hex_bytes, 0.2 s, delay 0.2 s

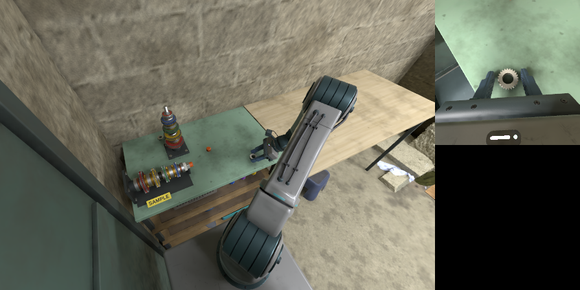R 182 728 560, -70 71 9, 13 0 99, 49. Camera 746, 0 75 66, 100 0 0

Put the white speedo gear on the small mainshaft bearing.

7FD801804800800800EB9
